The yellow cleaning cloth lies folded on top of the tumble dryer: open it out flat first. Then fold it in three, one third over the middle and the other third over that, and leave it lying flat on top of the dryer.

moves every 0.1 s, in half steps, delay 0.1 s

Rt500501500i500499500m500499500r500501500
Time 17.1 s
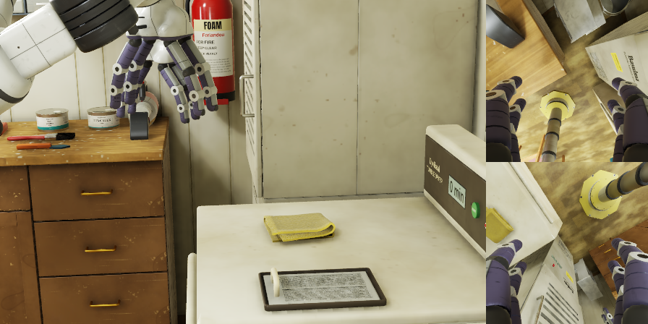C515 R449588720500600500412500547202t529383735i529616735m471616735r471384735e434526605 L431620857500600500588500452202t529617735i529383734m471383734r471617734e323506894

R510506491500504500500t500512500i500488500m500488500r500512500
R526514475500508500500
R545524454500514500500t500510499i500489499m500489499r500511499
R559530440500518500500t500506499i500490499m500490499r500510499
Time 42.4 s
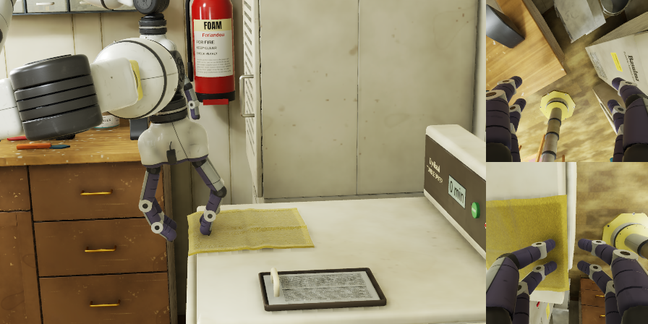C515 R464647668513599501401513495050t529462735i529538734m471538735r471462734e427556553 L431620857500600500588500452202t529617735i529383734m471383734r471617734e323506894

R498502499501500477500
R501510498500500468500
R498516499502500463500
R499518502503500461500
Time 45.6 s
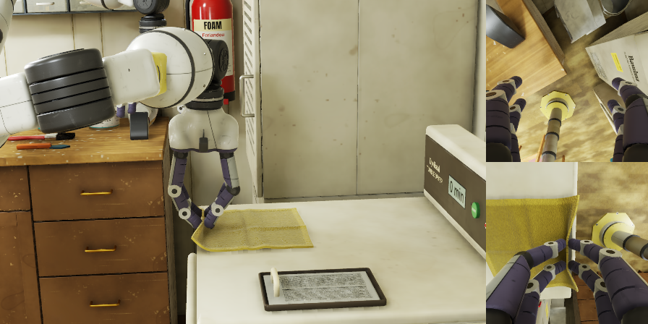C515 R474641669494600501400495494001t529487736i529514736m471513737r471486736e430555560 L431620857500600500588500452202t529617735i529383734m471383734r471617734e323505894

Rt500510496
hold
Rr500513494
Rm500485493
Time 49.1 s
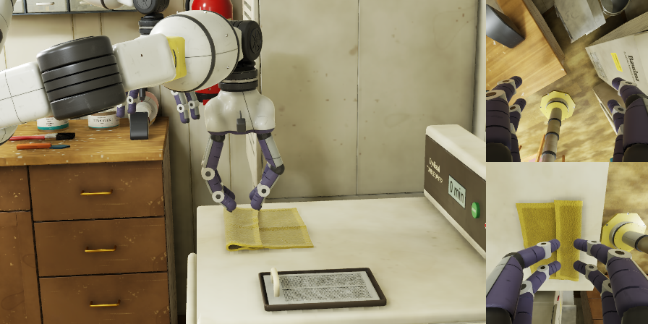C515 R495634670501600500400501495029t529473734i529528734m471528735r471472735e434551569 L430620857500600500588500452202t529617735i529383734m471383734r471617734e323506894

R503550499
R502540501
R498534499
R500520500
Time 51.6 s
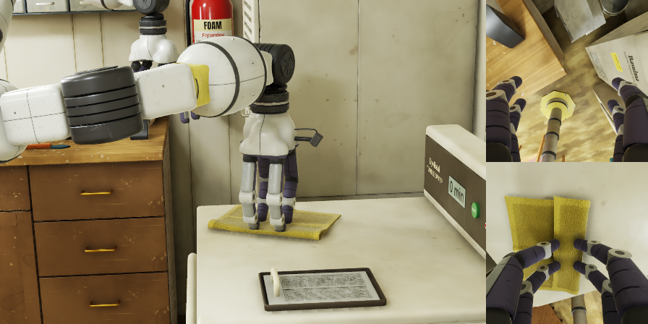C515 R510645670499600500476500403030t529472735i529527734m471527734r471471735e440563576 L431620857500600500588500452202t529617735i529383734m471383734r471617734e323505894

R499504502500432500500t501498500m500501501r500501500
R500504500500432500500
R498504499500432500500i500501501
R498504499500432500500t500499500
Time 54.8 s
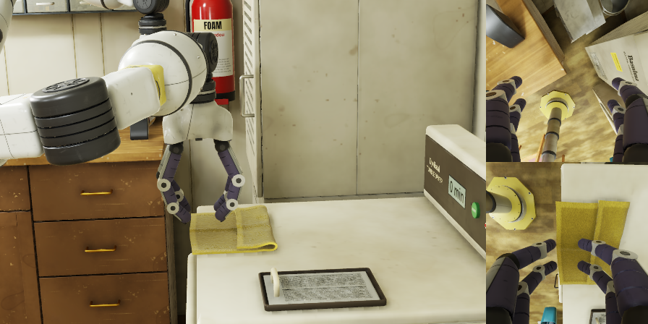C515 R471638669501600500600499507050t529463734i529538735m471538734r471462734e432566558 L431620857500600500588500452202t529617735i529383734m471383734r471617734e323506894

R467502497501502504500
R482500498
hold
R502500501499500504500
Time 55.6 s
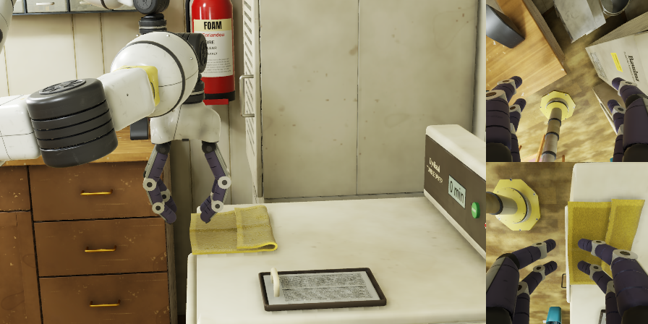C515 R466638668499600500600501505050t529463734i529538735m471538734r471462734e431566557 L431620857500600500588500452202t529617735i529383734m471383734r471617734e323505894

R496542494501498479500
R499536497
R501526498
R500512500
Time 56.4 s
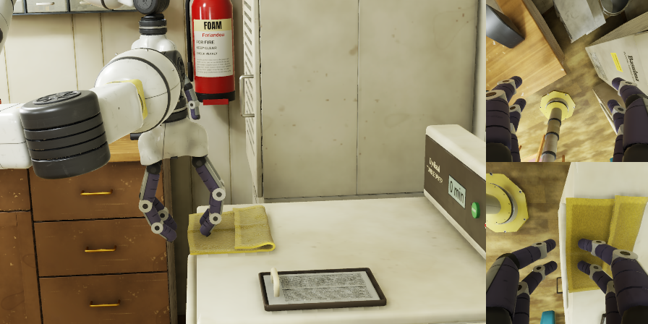C515 R465647667513599501599487505050t529463734i529538735m471538734r471462734e429570552 L431620857500600500588500452202t529617735i529383734m471383734r471617734e323505894

R498504499502500475500
R500510500503500467500
R498516499502500463500
R498516499502500463500
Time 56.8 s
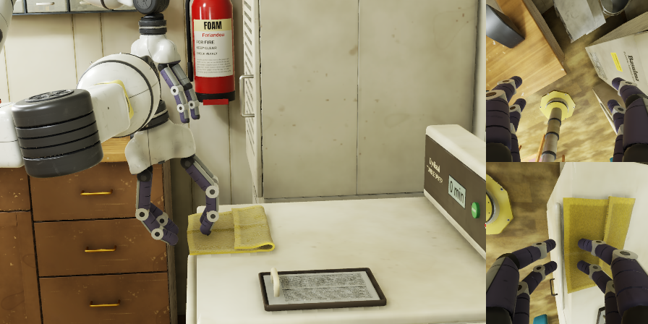C515 R465648667531595501595469505050t529463734i529538735m471538735r471462734e427569549 L431620857500600500588500452202t529617735i529383734m471383734r471617734e323505894

R497514501502498463500
R500514500502498465500
R512510502501500477500
R520506503501500492500i500499500m500498499r500501500
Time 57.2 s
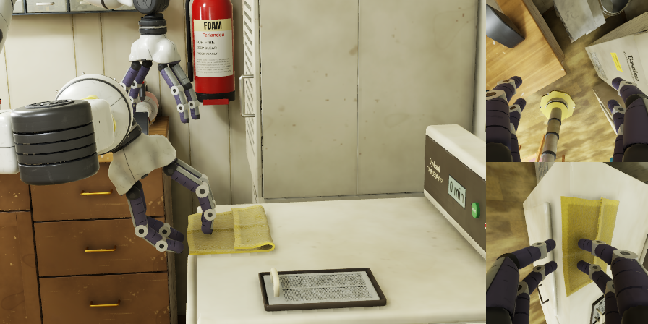C515 R466650667555583503583445505050t529463734i529538735m471537735r471463734e426572547 L431620857500600500588500452202t529617735i529383734m471383734r471617734e323506894

R516500501501500498500t500503499i500495499m500494498r500505499
R508496501500500500500t500504500i500495500m500496500r500505500
R503490499499500510500t500502500i500497500m500497500r500502500
R504486499497500520500t500504500i500494499m500494499r500505499
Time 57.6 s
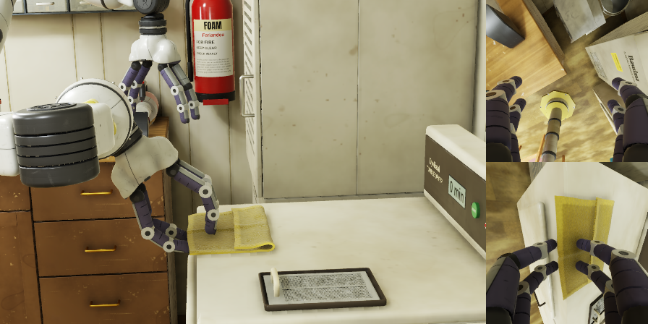C515 R469650668556582503582443505042t529466734i529534734m471533734r471467734e426573547 L430620857500600500588500452202t529617735i529383734m471383734r471617734e323505894

R506486502498500525500t500504500i500497500m500497500r500503500e499474502
R501488503499500523500i500496500m500496500r500504500
R500488500500500519500t500504501i500497501m500497501r500503501
R500490500500500517500t500504500i500496500m500496500r500504500
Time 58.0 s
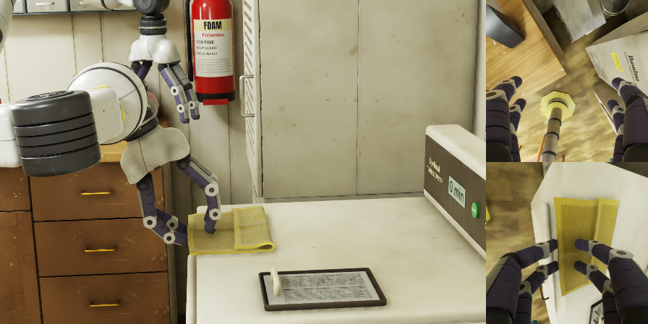C515 R469648668542591502590458506035t529470734i529530734m471529734r471470734e426569548 L431620857500600500588500452202t529617735i529383734m471383734r471617734e323505894

R504490499500500517500t500504500i500495500m500496500r500504500
R508490501499500521500t500505500i500495500m500495500r500505500
R511490499498500525500i500495500r500504500
R511490499498500525500t500509500i500495500m500496500r500509500
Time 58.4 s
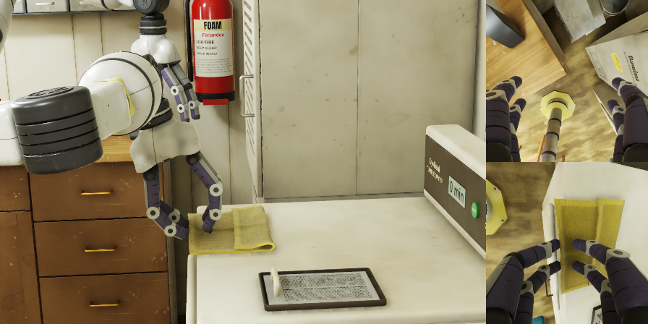C515 R469646668529596502595471506023t529475734i529524735m471524734r471475734e427567549 L431620857500600500588500452202t529617735i529383734m471383734r471617734e323505894

R508492501498500518500t500505500i500495500m500496500r500505500
R506494502501500511500t500505500i500495500m500496500r500505500
R506496500499502508500t500505500i500495500m500496500r500505500
R509496499499502508500i500495500m500496500
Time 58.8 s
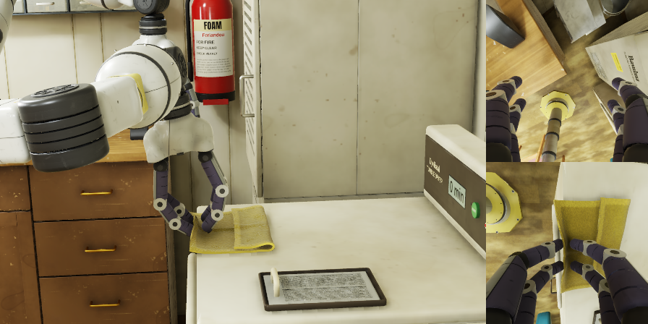C515 R470644668517599501598483506011t529482735i529518735m471519734r471481734e429567552 L431620857500600500588500452202t529617735i529383734m471383734r471617734e323505894

R508498501499500510500t500505500i500495500m500496500r500505500
R508500501499500510500t500505500i500495500m500496500r500505500
R508498501499500515500t500505500i500495500m500495500r500505500
R512492502499500516500t500506499i500494499m500495500r500505500
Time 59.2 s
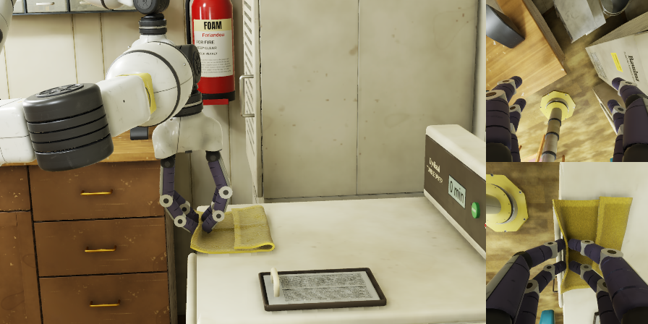C515 R472644668509600500599491506002t529487735i529515735m471515735r471487735e430567554 L431620857500600500588500452202t529617735i529383734m471383734r471617734e323505894

R516484501498500518500t500502499i500498499m500494500r500506500
R516482501498500518500m500493499r500508499
R510488501500500513500t500506498i500494498m500495498r500506497
Rt500509497i500490497m500491496r500510495
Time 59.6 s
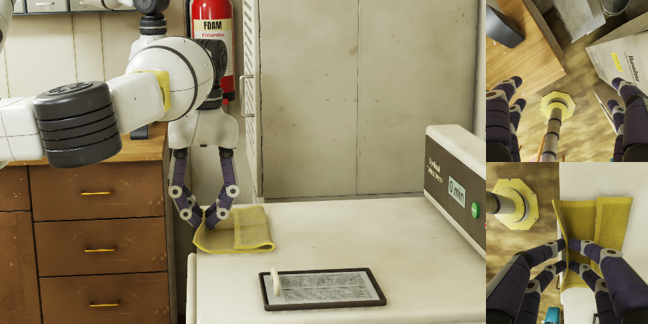C515 R474641668495600500600505506002t529487736i529515735m471515737r471487737e433568559 L431620857500600500588500452202t529617735i529383734m471383734r471617734e323505894

R500500500t500511496i500487495m500487494r500513493
hold
hold
Ri500487495
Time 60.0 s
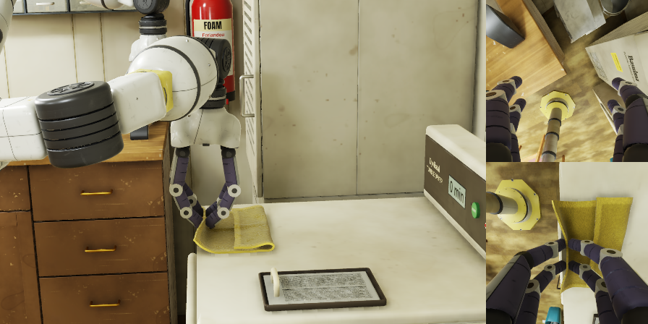C515 R474641668495600500600505506001t529488736i529514735m471514735r471487736e433568560 L431620857500600500588500452202t529617735i529383734m471383734r471617734e323505894

hold
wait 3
R519490500497500514500
R538480500497502527500
R563476502498502531500e531492570
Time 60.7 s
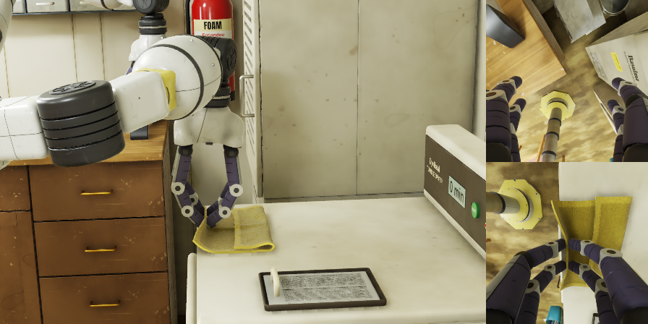C515 R476639668489599499599511506001t529488736i529514735m471514735r471487736e434568561 L430620857500600500588500452202t529617735i529383734m471383734r471617734e323506894

R571480503498500525500
R577482503498500512500
R578490506496500499500
R576504505497500484500
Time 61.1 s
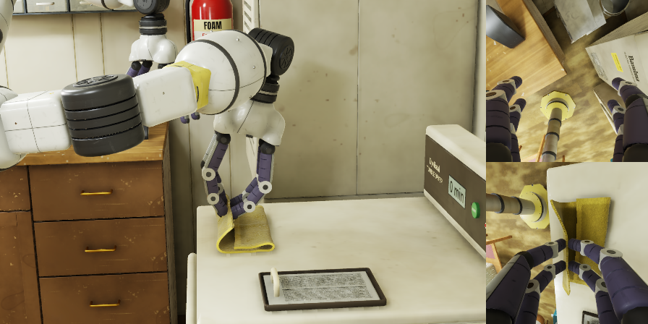C515 R490635668473596499596527505001t529488736i529514735m471514735r471487736e440567575 L431620857500600500588500452202t529617735i529383734m471383734r471617734e323505894

R566518506500500475500
R546530503502500471500
R529534502501500473500m500489495
R515524501501500479500t500503497i500494497m500496497r500506496
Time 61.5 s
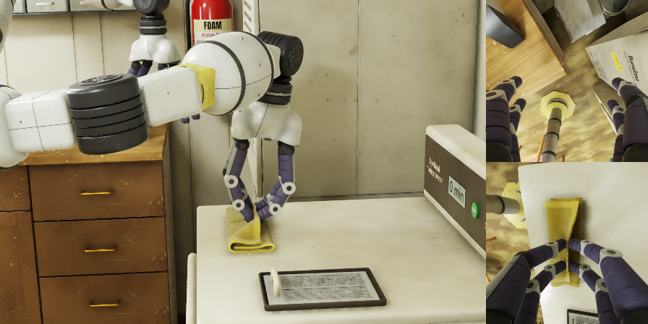C515 R502640669486599499599514505001t529488736i529514735m471514735r471487736e441568579 L431620857500600500588500452202t529617735i529383734m471383734r471617734e323506894

R506508500501500484500t500491498i500507498m500508498r500493498
R504498499501500490500t500483499i500515499m500515500r500483499
R504494499501500492500t500482500i500518500m500517501r500482500
R508492501501500492500t500489500i500512501m500511501
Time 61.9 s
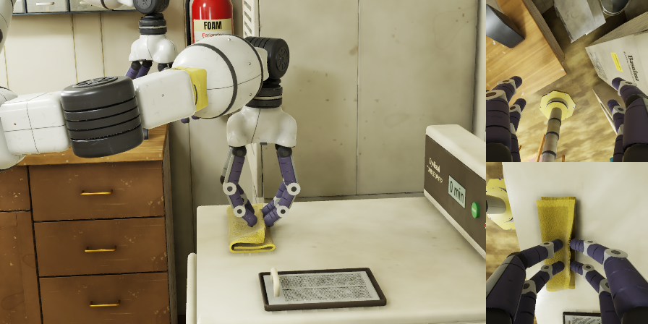C515 R504641669496600499600504505022t529475734i529523734m471524734r471477734e440568575 L431620857500600500588500452202t529617735i529383734m471383734r471617734e323506894

R508488501501500492500t500497500r500495500
R506470500i500501500r500499500
R500452500e496472501
R487448500e494470498
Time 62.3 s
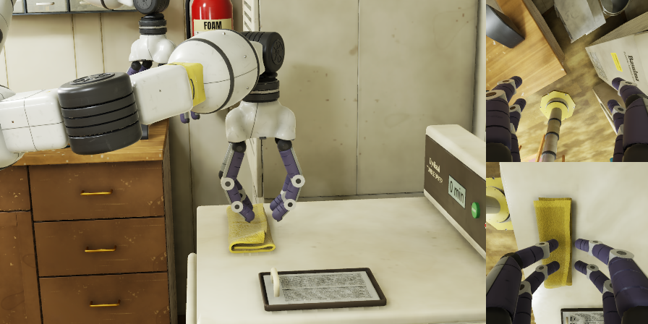C515 R506637669500600499600500505036t529469735i529531734m471531735r471469734e439566574 L431620857500600500588500452202t529617735i529383734m471383734r471617734e323506894

R477456500e492478491
R482478498e494488492
R492494499
hold
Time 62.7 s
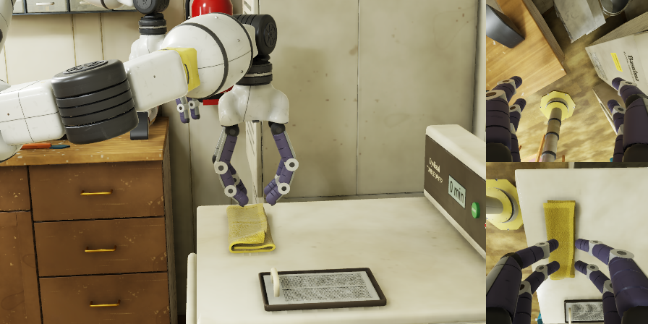C515 R503630669501600499600499505036t529469735i529531734m471531735r471469734e438561572 L431620857500600500588500452202t529617735i529383734m471383734r471617734e323505894

hold
R503500478500500506500
R506504451501500511500
R511508425500500517500
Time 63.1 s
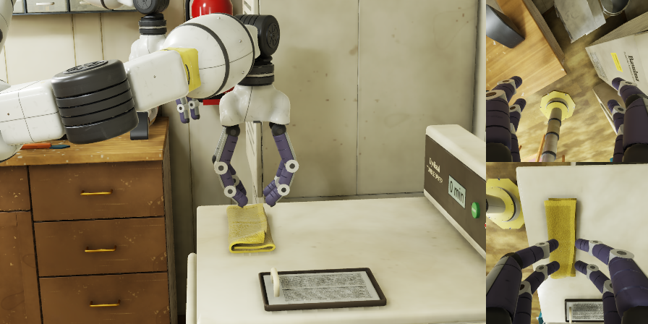C515 R503630667498600499600502505036t529469735i529531734m471531735r471469734e438561572 L430620857500600500588500452202t529617735i529383734m471383734r471617734e323505894

R512512409499500521500
R515512401500500523500
R513514401499500523500e495508484
R511520413497500522500e492488491
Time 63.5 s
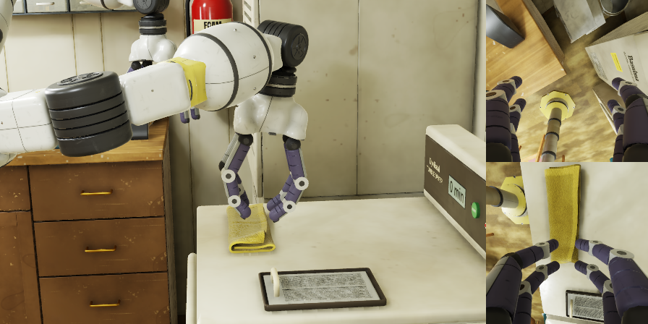C515 R504632649483599500598517506036t529469735i529531734m471531735r471469734e436565566 L431620857500600500588500452202t529617735i529383734m471383734r471617734e323506894

R506530434495500520500e501490504
R503536467495500513500e505504510
R500540487497500509500e508512513
R498526499e507508511
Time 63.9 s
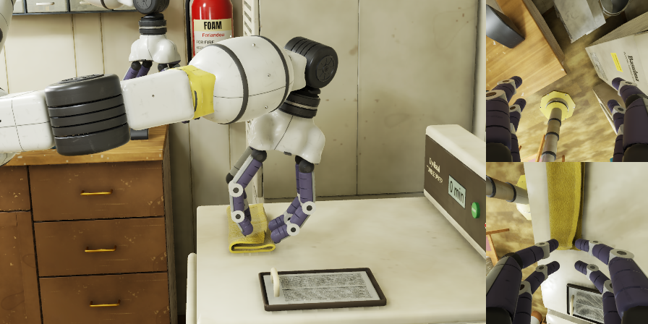C515 R505638637471596500595529506036t529469735i529531734m471531735r471469734e435565565 L431620857500600500588500452202t529617735i529383734m471383734r471617734e323505894

Re501502503
hold
hold
R496506499497500501500
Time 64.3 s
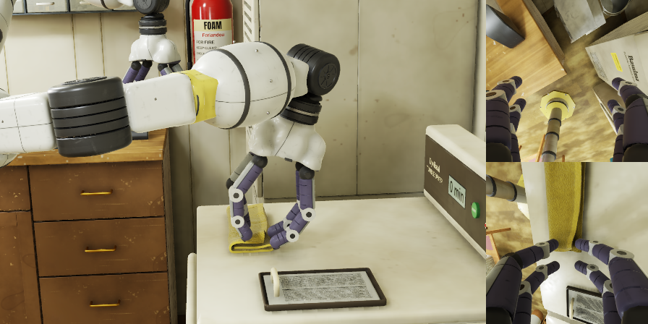C515 R504640637470595499595530505036t529469735i529531734m471531735r471469734e436566567 L431620857500600500588500452202t529617735i529383734m471383734r471617734e323505894

R494508500m500499500
R492506499499500504500t500503499i500496499m500495499r500504499
R494502498498500506500t500503500i500496500m500497500r500504500
R494502500500500506500t500502499i500497499m500497499r500503499
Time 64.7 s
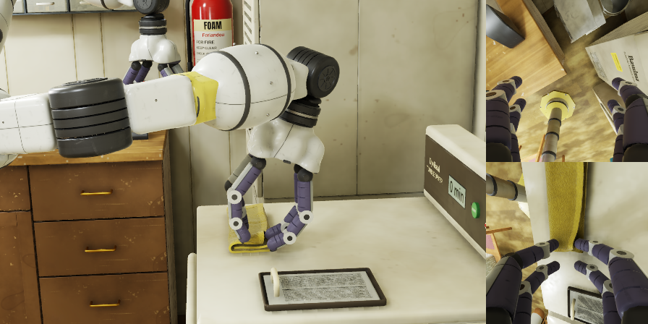C515 R503641637468595498595532505033t529471734i529530734m471529734r471471734e436566567 L431620857500600500588500452202t529617735i529383734m471383734r471617734e323505894

R496500501t500503501i500497501m500496501r500503501e504490508
R494496500500500500500t500499500i500501500m500499500r500499500e495482496
R494490500500500494500t500502499i500497499m500496499r500503499e491484484
R491490501500500487500t500505500i500496500m500496500r500504500
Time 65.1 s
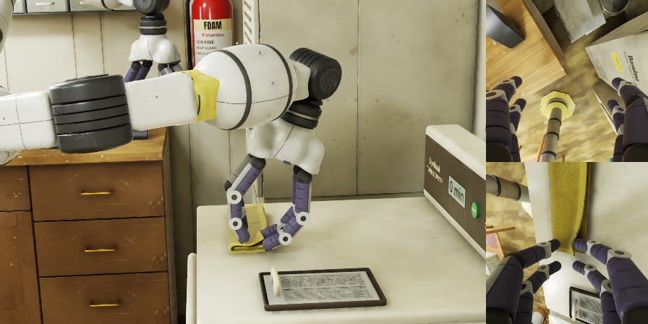C515 R502641637466594498594534505029t529472734i529527734m471526735r471473734e436565568 L431620857500600500588500452202t529617735i529383734m471383734r471617734e323505894

R492490499501500484500t500510501i500491501r500509501
R490490499503500480500t500504501i500497501m500497501r500502501
R492490499502500475500t500505500i500496500m500495500r500504500
R494490500502500475500t500505500i500495500m500495500r500505500
